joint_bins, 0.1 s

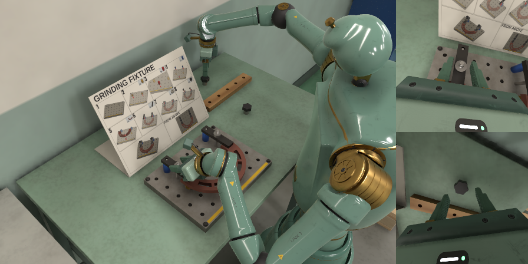R joints 109 56 -119 67 130 -90 -151, 545 -482 80, -1 -1 -100, 8 -100 1, 58. L joints 41 32 -45 122 48 -84 -125, 530 83 96, 69 -39 -61, -49 -87 0, 39. Torso joints 306. Base. Camera 351 804 960, 12 -71 -70, -98 -20 3

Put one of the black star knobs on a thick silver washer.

125 127 128 127 127 132 126 135 131 127 130 130 133 121 130 89 128 128 128 128
